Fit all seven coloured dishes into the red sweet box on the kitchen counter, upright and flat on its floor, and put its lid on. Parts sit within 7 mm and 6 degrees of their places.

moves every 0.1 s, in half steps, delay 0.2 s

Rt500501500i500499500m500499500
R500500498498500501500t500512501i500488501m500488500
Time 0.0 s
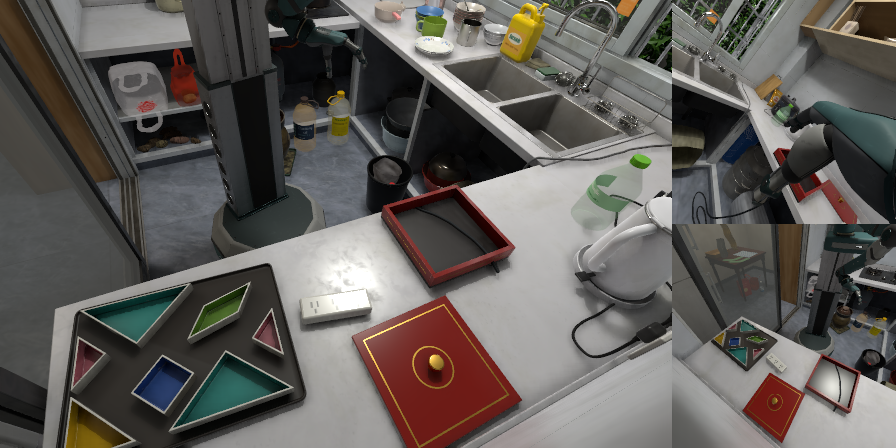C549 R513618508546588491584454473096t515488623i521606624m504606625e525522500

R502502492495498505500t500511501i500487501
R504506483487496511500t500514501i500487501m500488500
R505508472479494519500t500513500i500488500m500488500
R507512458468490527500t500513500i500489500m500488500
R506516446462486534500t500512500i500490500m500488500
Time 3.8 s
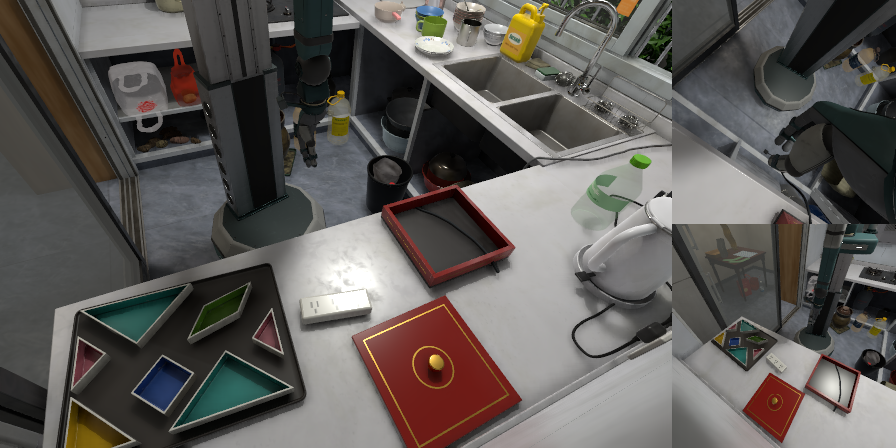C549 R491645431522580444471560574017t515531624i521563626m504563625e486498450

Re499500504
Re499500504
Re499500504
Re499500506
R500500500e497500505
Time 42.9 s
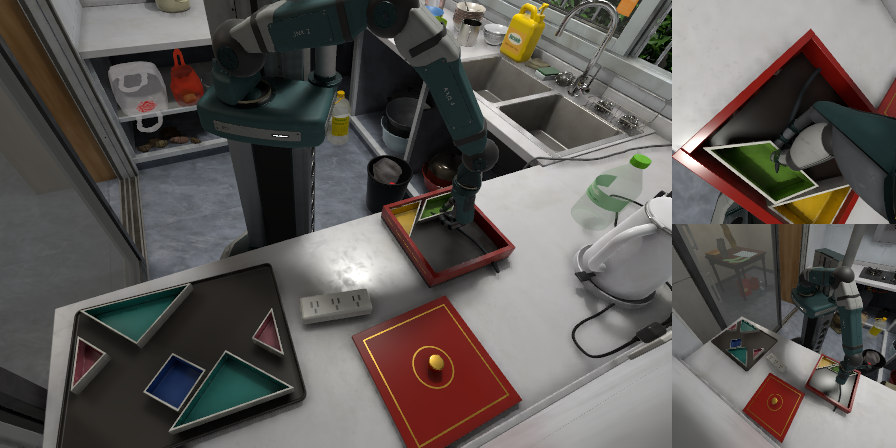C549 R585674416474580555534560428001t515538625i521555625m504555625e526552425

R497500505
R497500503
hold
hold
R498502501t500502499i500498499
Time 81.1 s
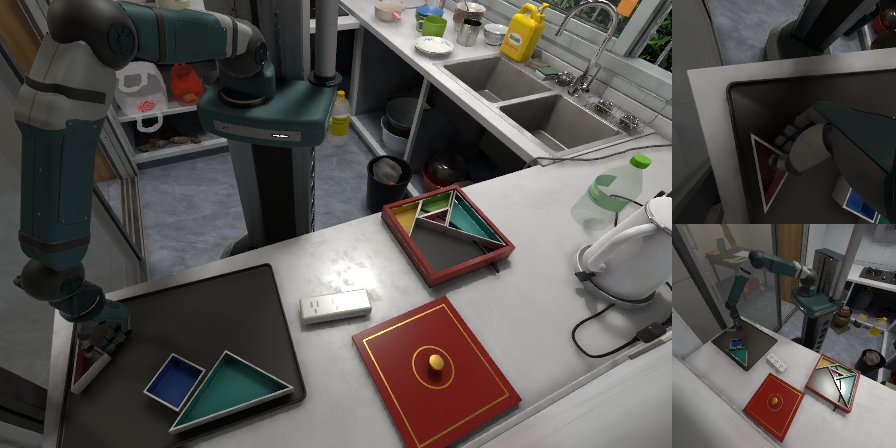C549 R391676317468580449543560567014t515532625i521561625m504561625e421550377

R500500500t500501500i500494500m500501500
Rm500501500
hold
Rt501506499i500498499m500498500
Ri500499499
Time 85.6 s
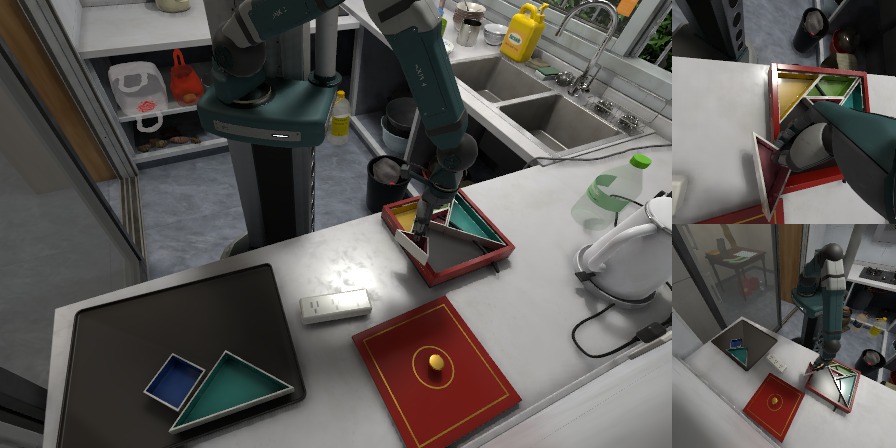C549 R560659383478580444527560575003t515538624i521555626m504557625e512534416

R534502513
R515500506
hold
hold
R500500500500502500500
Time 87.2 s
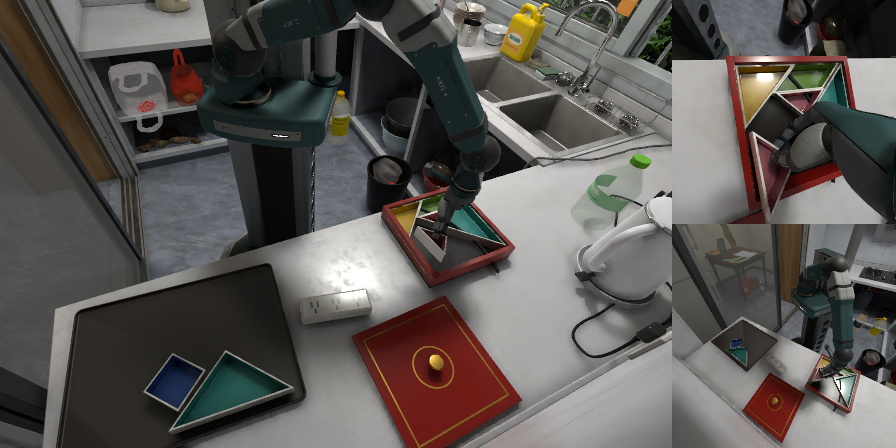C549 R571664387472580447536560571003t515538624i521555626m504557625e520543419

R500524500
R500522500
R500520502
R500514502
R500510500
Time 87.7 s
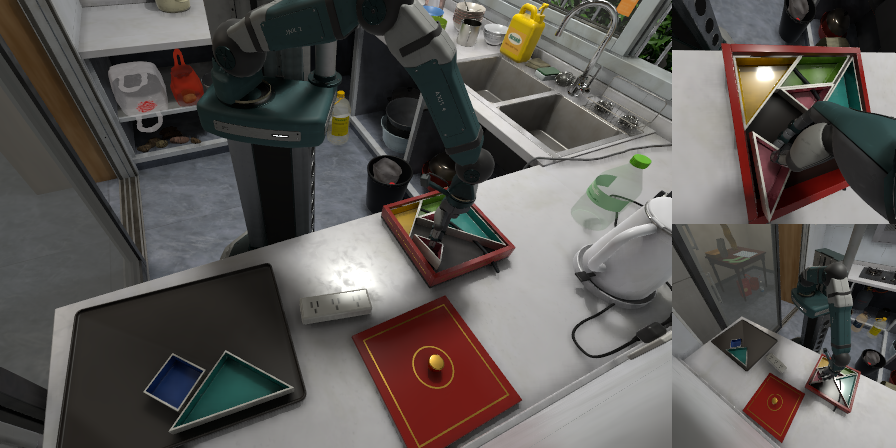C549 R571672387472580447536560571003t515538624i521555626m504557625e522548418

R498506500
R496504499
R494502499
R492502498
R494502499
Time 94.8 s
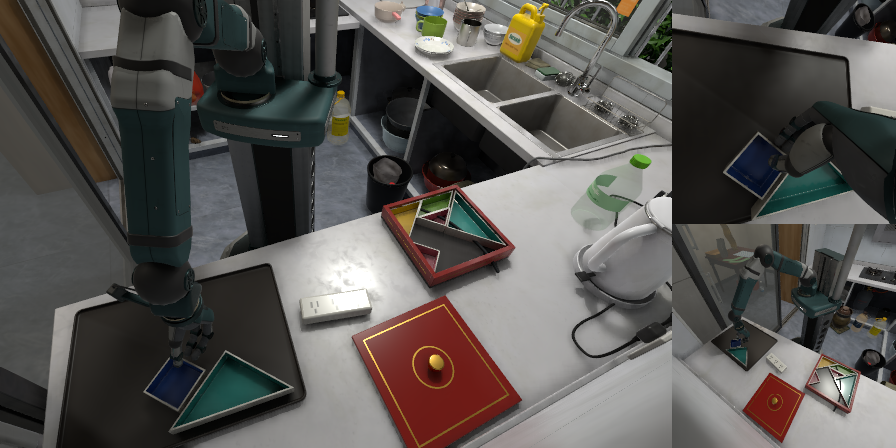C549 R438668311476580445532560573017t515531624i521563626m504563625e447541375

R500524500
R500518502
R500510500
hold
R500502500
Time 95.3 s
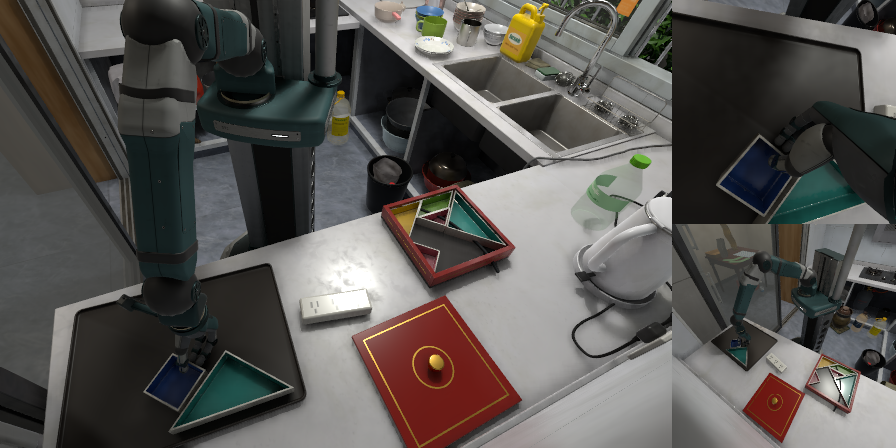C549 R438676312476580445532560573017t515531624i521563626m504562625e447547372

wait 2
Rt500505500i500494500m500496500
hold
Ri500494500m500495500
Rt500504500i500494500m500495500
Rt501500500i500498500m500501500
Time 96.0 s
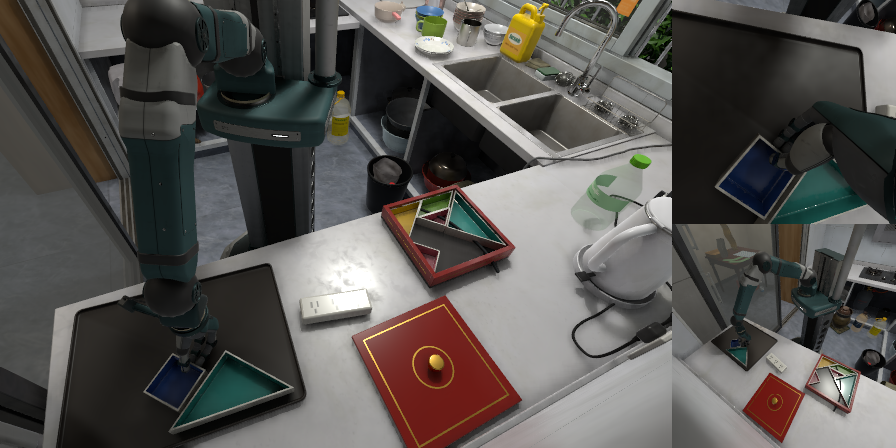C549 R438676312476580445532560573009t515534624i521558626m504559625e447547372

Rt501504498i500497498m500500499
Rt501506498i500497498m500500499
Rt500507498i500496498m500498499
hold
hold
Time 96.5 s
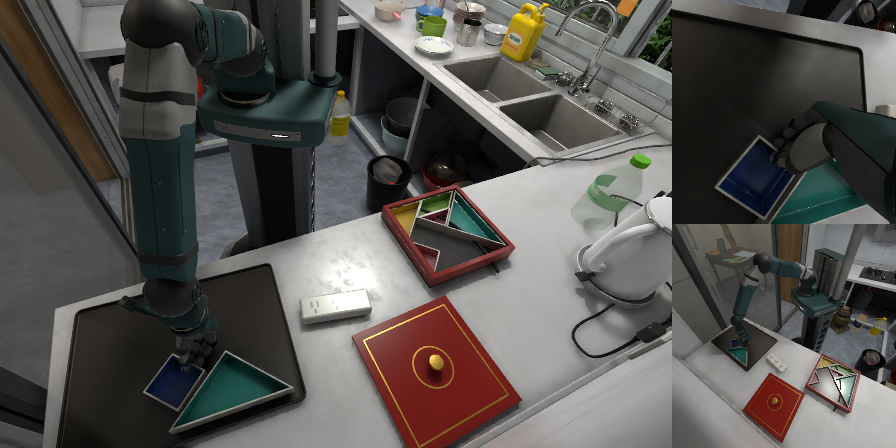C549 R438676312476580445532560573006t515536624i521556625m504558625e447547372

R500490500t500504499i499496499m500498500
R500480500
R500462500
R500446500
R501438502
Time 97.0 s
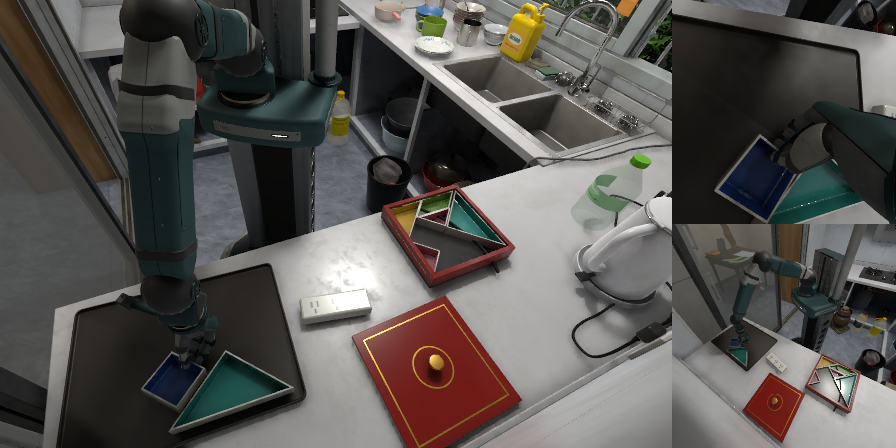C549 R438673312476580445532560573004t515537624i521556625m504557625e447546373

R509440506500502500500
R540456523500512500500
R574474540500522500500
R600488553500528500500
R611496559500532500500
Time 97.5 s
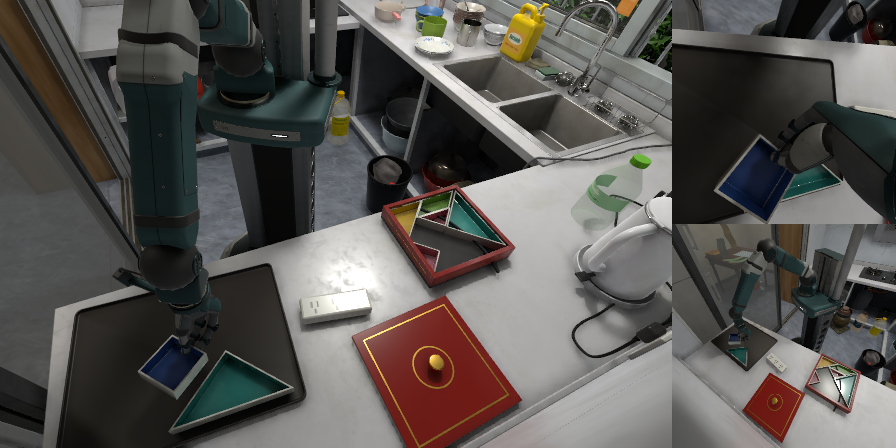C549 R446659316471580447538560570004t515537624i521556625m504556625e452533380

R614500562500532500500
R616500563500532500500
R617500561500532500500
R616502563500530500500
R616502563500530500500
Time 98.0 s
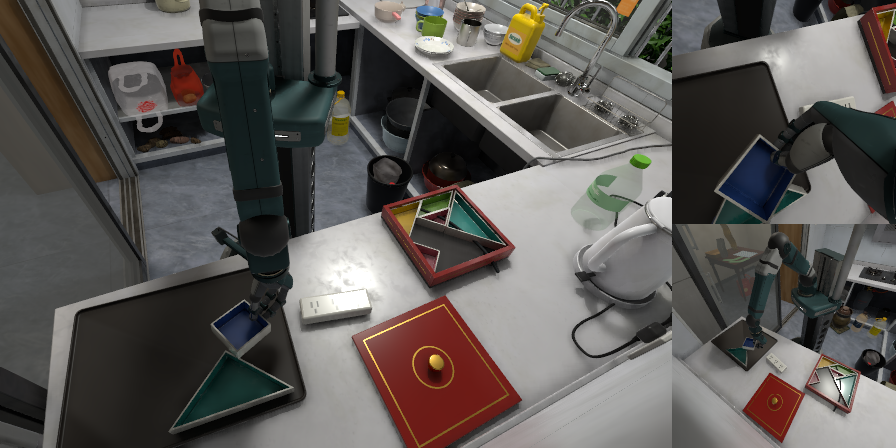C549 R476658333457580457557560556004t515537624i521556625m504556625e470528387

R616500563500530500500
R616500563500532500500
R617500561500532500500t500503499m500498499
R617500561500532500500
R617502561500532500500
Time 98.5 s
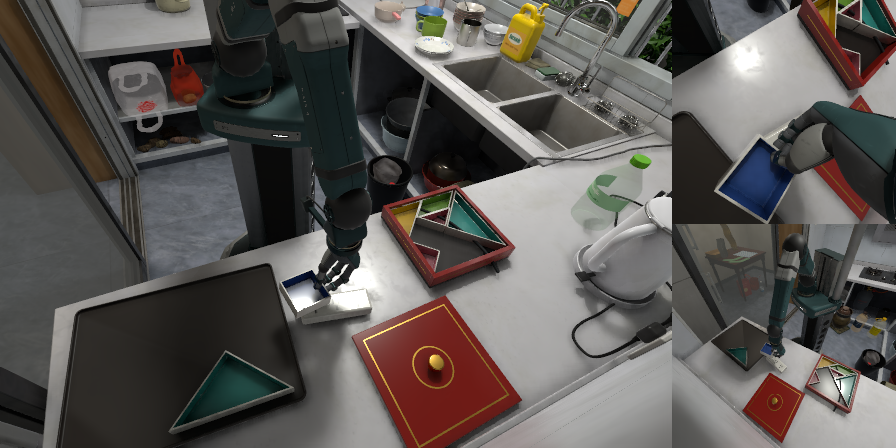C549 R507659351447580472571560537004t515537624i521556625m504556625e487528395

R617502561500534500500
R617500561500536500500
R615500560500536500500
R615502560500536500500
R615502560500538500500
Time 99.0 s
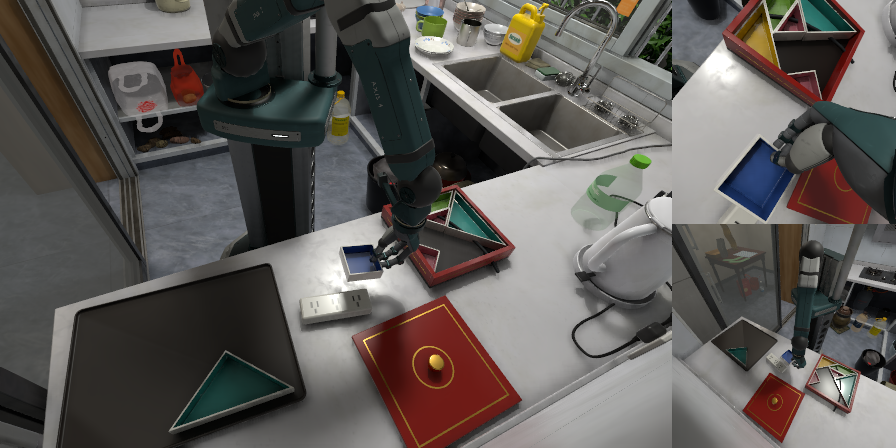C549 R535659366441580488578560516004t515537624i521555625m504556625e500532402

R615502560498540500500
R615502560499542498500
R611502559500542500500
R594502551500536500500
R574502540499528498500
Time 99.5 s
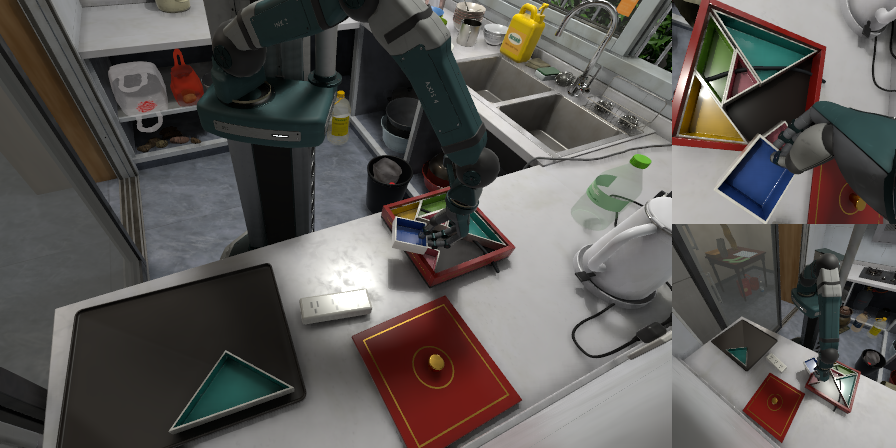C549 R566659383440580510579560487004t515537624i521555625m504556625e514541411

R549502527499520498500
R529500516500512500500
R513500505
hold
hold
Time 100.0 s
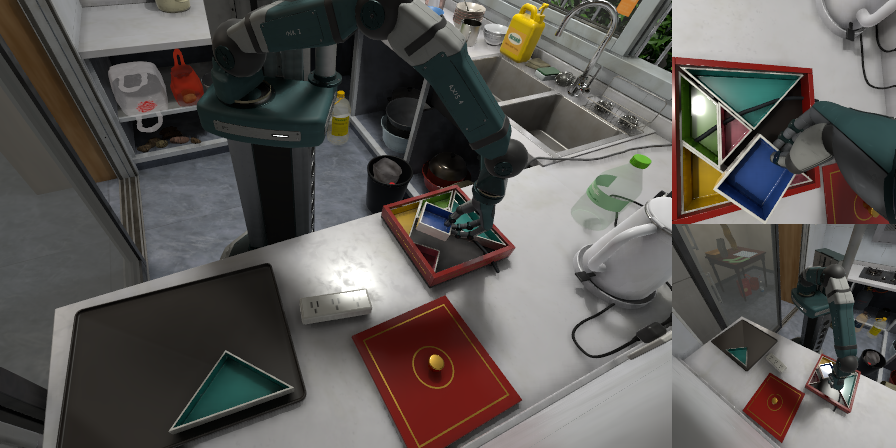C549 R581659392444580522574560471004t515537624i521555625m504556625e522549416

R500498500
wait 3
R498502500
R498508500
R500514500
R500520500
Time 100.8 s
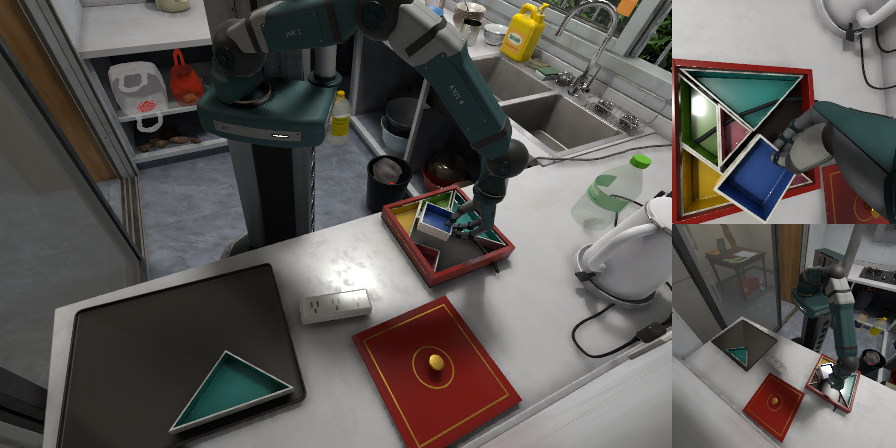C549 R581660392444580522574560471004t515537624i521555625m504556625e522549416

R500524500
R498528500
R498530500
R500528500
R500526500
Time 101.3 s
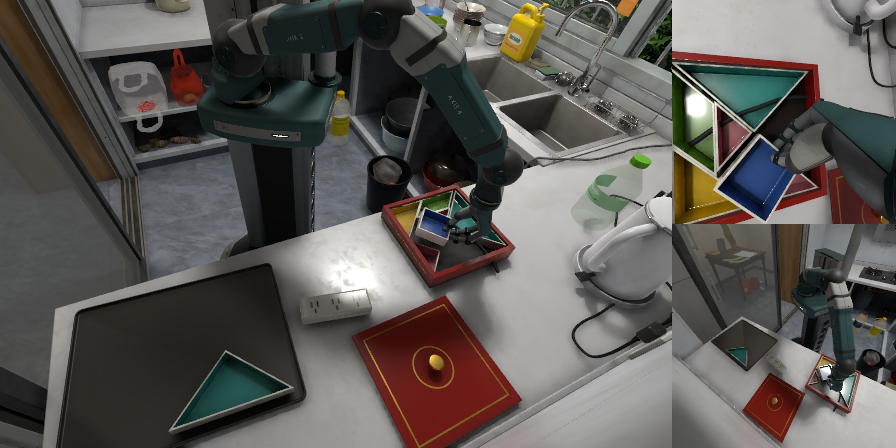C549 R581666392444580522574560471004t515537624i521555625m504556625e523553415

R500522500
R500518500
R500514502
R500508500
R498506500
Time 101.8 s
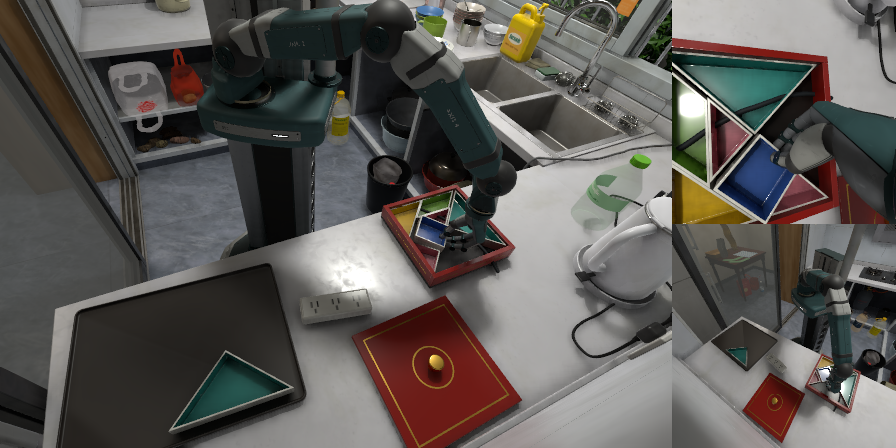C549 R581673392444580522574560471004t515537624i521555625m504556625e525558415

R496504501
R493502504
R493502504
R493502504
hold
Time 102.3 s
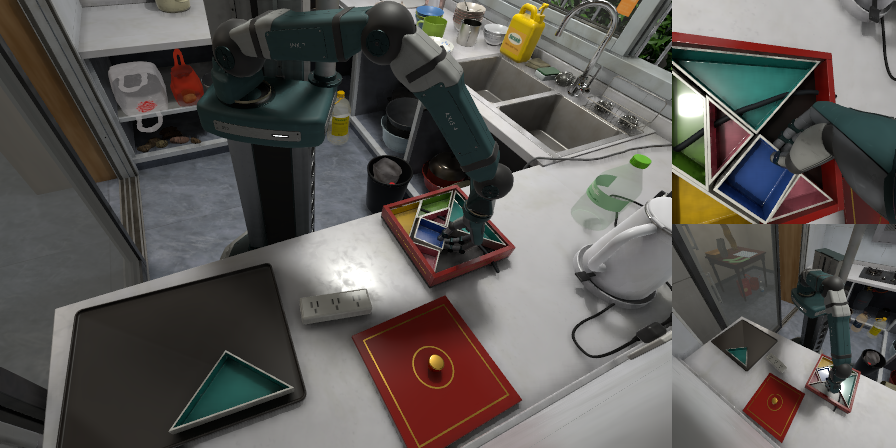C549 R580675392444580522574560471004t515537624i521555625m504556625e525559415

hold
hold
Rt500502500i500499500
Rt501500500i500499500m500499500
Rt500498500i500502500m500502500
Rt500496500i500504500m500505500
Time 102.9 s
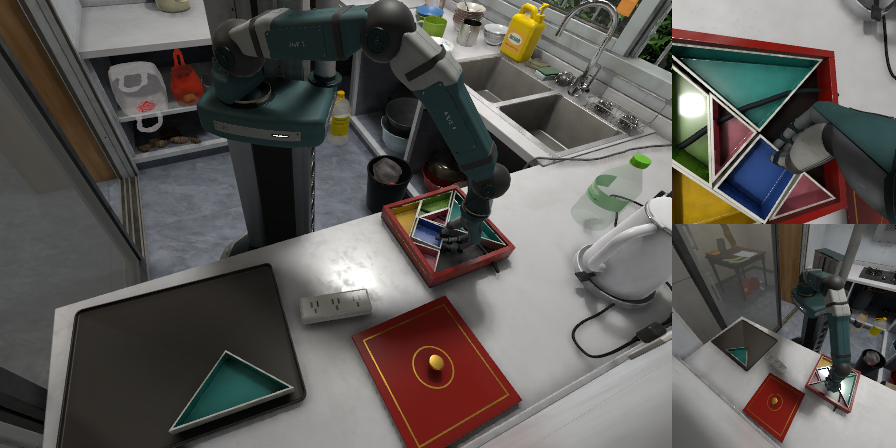C549 R580675393444580522574560471005t515536624i521556626m504556625e525558415

Ri500505500m500505500
hold
Ri500504500m500502500
Rm500502500
hold
hold
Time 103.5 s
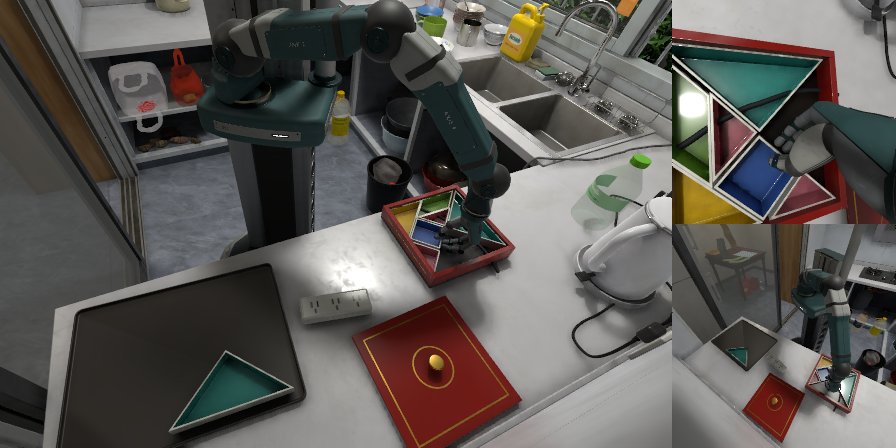C549 R579675393444580522574560471015t515532624i521562625m504561625e525558415

R498500501m500502501
hold
R495500503
R493500502
R493500502
R493500502
R495500503
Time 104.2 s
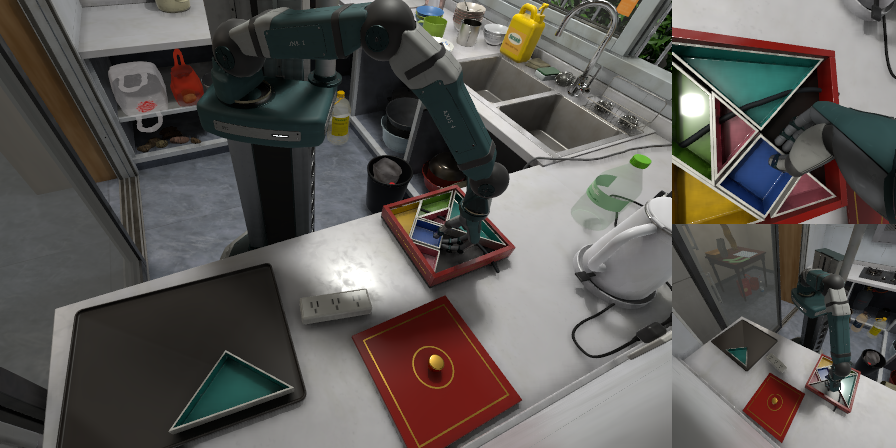C549 R579675393444580522574560471016t515532624i521563625m504563625e524557415

hold
hold
R500474500
R502446500
R504432499
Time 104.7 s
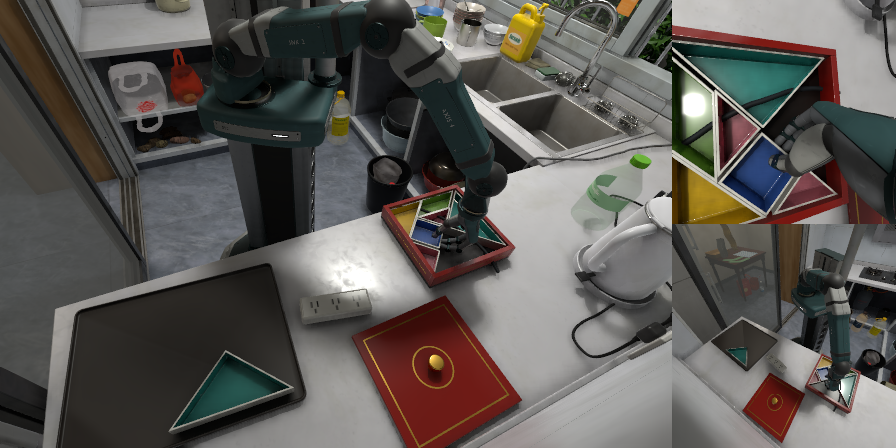C549 R578674394444580522574560471017t515532624i521563626m504563625e524556415

R502438499
R500462500
Rt500499500
R500498500
hold
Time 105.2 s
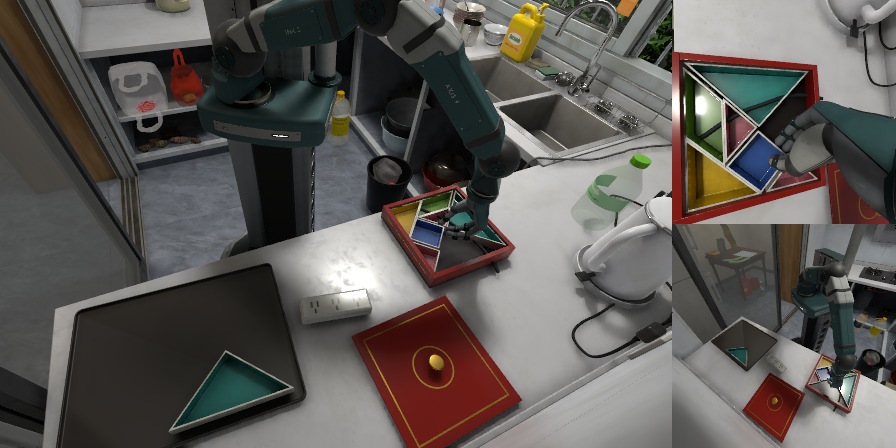C549 R578660394444580522574560471017t515532624i521563626m504563625e521547417

hold
B500500496
B500500487
B501500475
R499500498 B501500465
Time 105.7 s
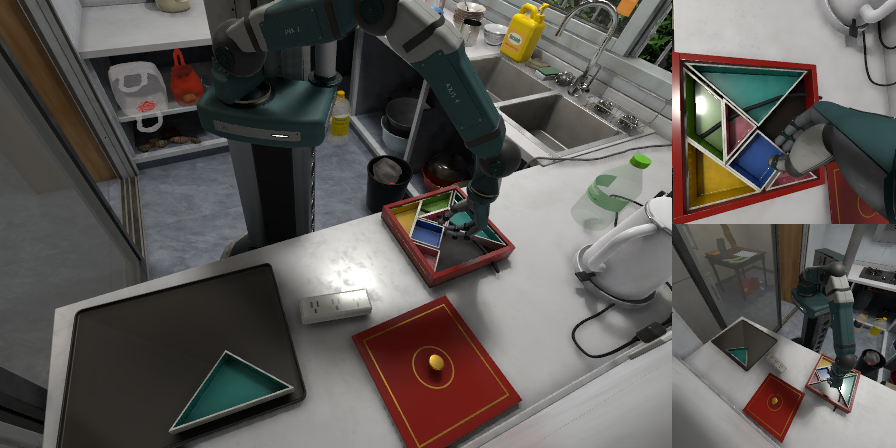C549 R578660393444580522574560471017t515531624i521563626m504563625e521547417

R497500495 B500500457
B499500449
B499500441
B500500434
B500500428
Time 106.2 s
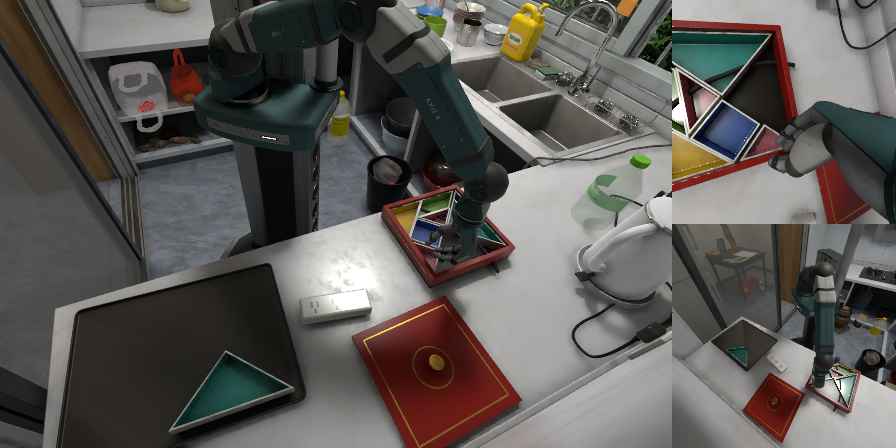C549 R565661374448580531569560459017t515531624i521563626m504563625e514548407

R498500500500502500500 B499500425
B499500422
R498498500 B499500420
B499500420
B499500420
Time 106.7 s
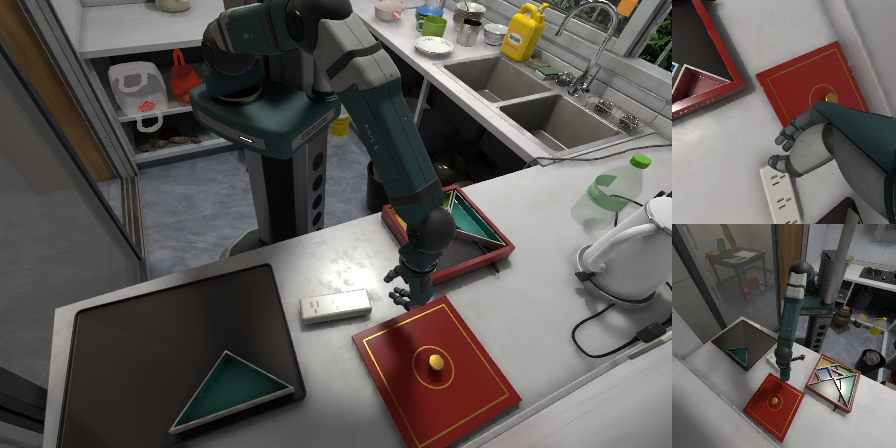C549 R536661346459580544554560442017t515531624i521563626m504563625e496548393

B499500422
B499500425
B499500430
R502500500 B499499436
B499499444
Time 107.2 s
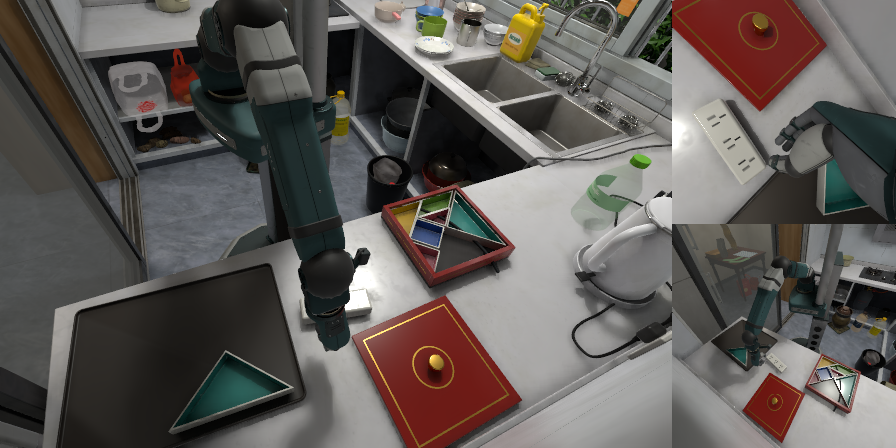C549 R498660327474580554535560428017t515531624i521563626m504563625e473547383

B499499451
B499499459
R501500502 B499499469
B499499479
B500499488
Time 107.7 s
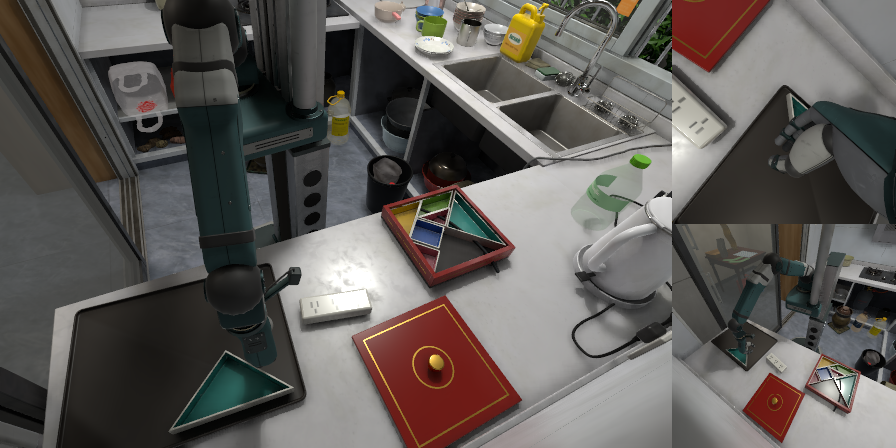C549 R471660321484580558521560423017t515531624i521563626m504563625e457548381

R502498500500498500500
hold
R502500500
hold
hold
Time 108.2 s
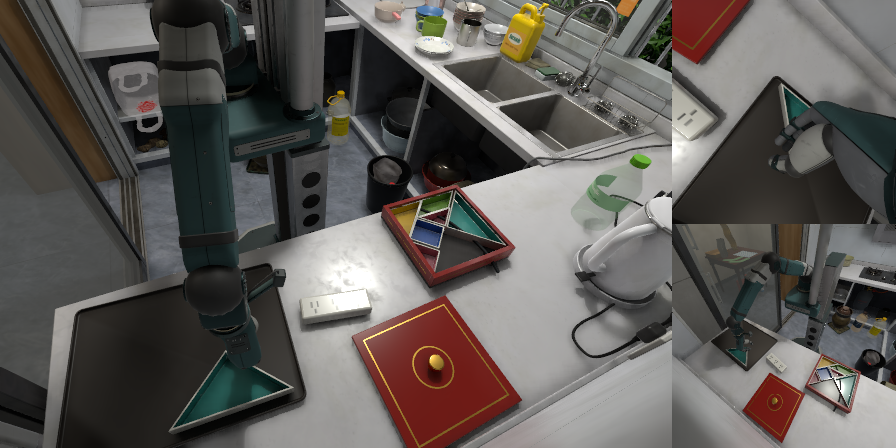C549 R467660321486580559519560423017t515531624i521563626m504563625e453547381

hold
R498500500500506500500 B500500500
R495500497500516500500
R487500493500530500500
R480498489500546500500
R475498485500564500500
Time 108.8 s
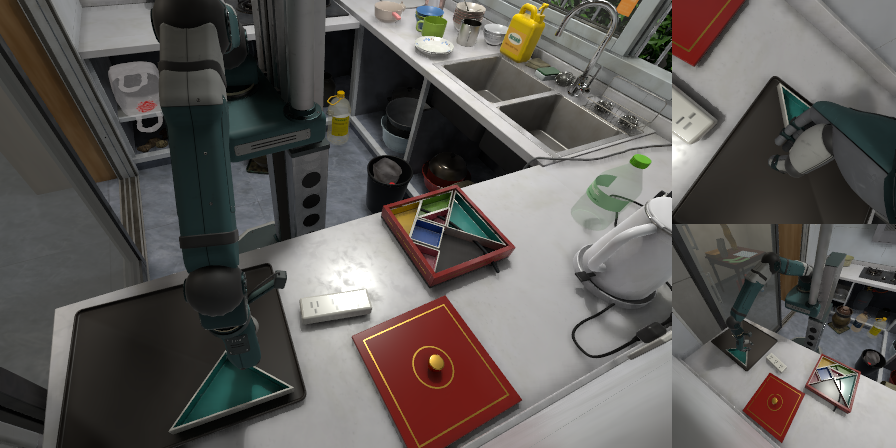C549 R467661320489580559515560422017t515531624i521563626m504563625e453548381

R471500484500576500500
R469500484500580500500
R469500484498580500500
R469500484498580500500
R470500486500580500500
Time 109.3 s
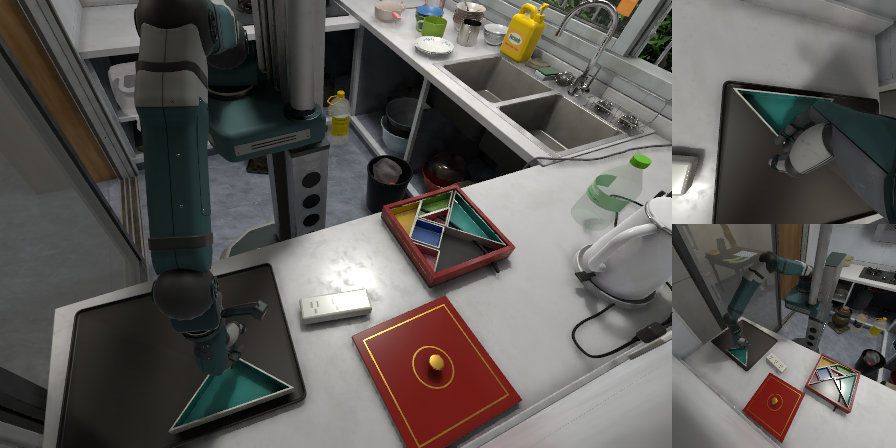C549 R462660316524579556468561427017t515531624i521563626m504563625e448548380

R472500487500578500500
R472500487500578500500
R474500487500578500500
R474500489500576500500
R476504490500576500500
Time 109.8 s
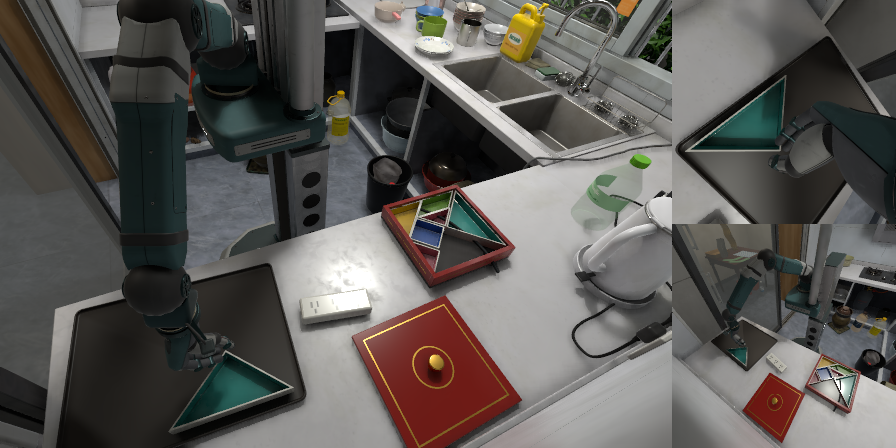C549 R454661310557580520425560474017t515531624i521563626m504563625e442546380

R478506488500574500500
R482506489500562500500
R485506492500548500500
R491504496500534500500
R495502497500520500500
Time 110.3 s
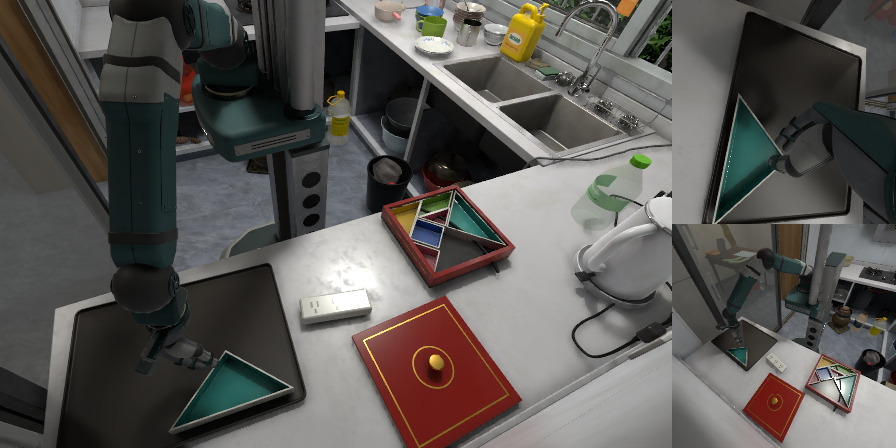C549 R449662306558580484423560521017t515531624i521563626m504563625e441546380

R499500498500508500500
hold
hold
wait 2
R500508502
R498518501
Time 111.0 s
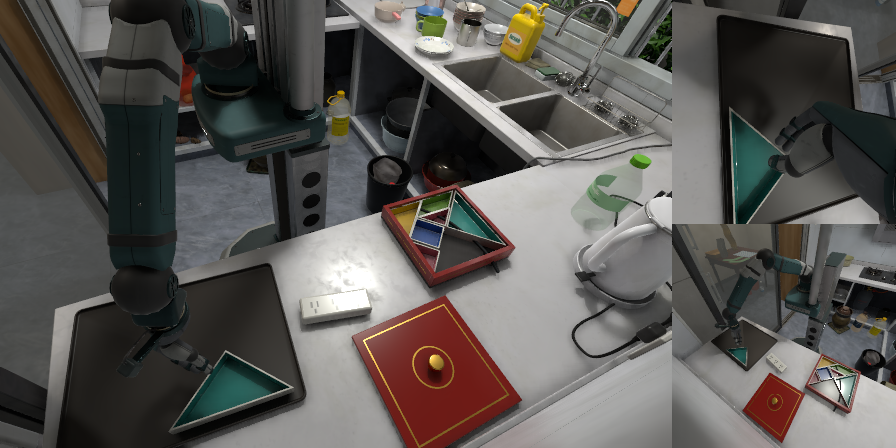C549 R448662305554580474428560534017t515531624i521563626m504563625e441546380

R498528500
R500534500
R500536500
R500536500
R500532500498502500500
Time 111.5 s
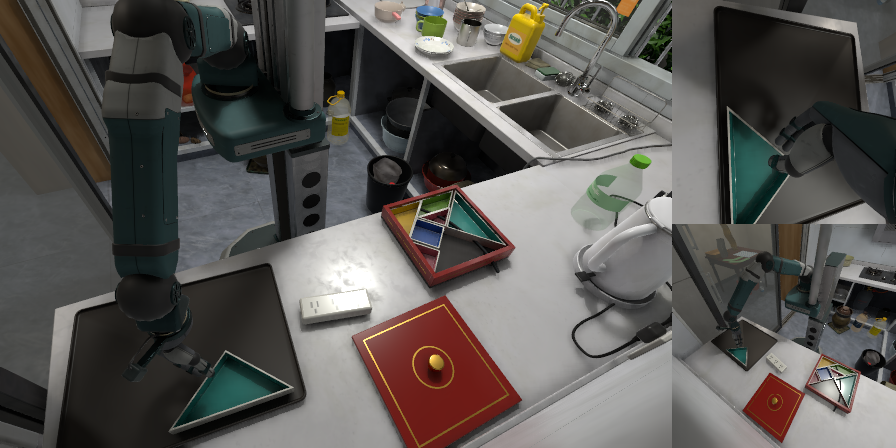C549 R447668305554580475428560534017t515531624i521563626m504563625e441550378

R500526502
R500518502500500500500
R500510500
hold
hold
